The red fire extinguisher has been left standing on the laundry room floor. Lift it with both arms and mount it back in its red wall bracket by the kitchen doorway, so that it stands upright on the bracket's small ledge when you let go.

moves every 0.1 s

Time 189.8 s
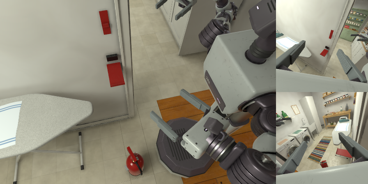C559 R528618426429516431431502572104e623656477 L517603307437518575577508563104e582634215

R501499500 L501499500
R497500501 L501501501
R490502503500499500500 L500503501500501499500
R480512500500496498500 L495510504501502496500
R472527494499492496492 L488518508502503492500
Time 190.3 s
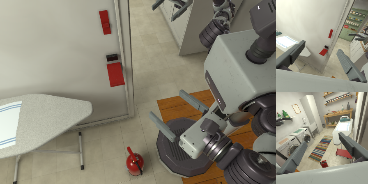C559 R524620426431516430429503570104e619655479 L517605308438519576578506562104e581635216

R472540485498489494500 L483527512501504490500
R478548479498487492489 L481532514501504488496
R488550474497487491500 L482535514500504488500
R496552471496487491486e484505505 L485537515499504488497
R502551470495488491500e484508503 L487539515498504488500
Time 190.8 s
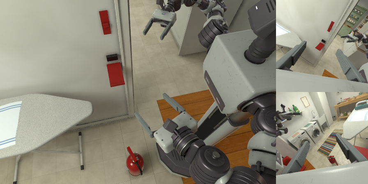C559 R514646414453521414416518551080e609656484 L506623315450530581582488556097e570642220

R504551470495488490482e483505504 L487541516497504487497
R504550470494489488500e481503505 L486544516496504487500
R505550470493489487481e478503506 L487546517495504488497
R507550469492490487500e475503506 L489549517493504488500
R507549469492490486482e471506505 L491551516492504488497
